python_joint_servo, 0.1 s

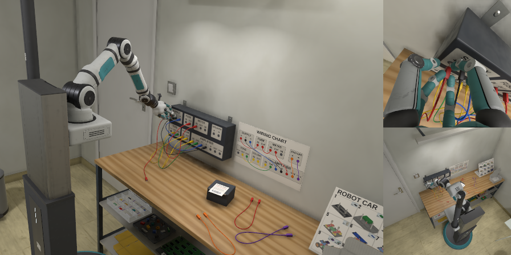R joints -23 51 93 63 -23 66, 779 212 1036, 77 -5 -64, -27 -93 -25, 51, tips 0 -37 146, 25 -8 147, 31 43 146, 2 11 146, -5 -10 144. Torso joints 844. Base. Camera -532 -1284 1688, 68 65 -34, 72 -69 9
arm.servo_j([-0.400, 0.891, 1.618, 1.092, -0.396, 1.154])
arm.gripper.move(0.051)
arm.move_thumb(0.000, -0.037, 0.146)
arm.move_index(0.025, -0.008, 0.147)
arm.move_middle(0.031, 0.043, 0.146)
arm.move_ring(0.002, 0.011, 0.146)
arm.move_little(-0.005, -0.010, 0.144)
torso.move(0.844)
base.move(0.000, 0.000, 0.000)

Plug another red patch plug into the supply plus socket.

arm.servo_j([-0.402, 0.899, 1.606, 1.089, -0.405, 1.153])
arm.gripper.move(0.036)
arm.move_ring(0.000, -0.004, 0.140)
arm.move_little(0.002, 0.003, 0.138)
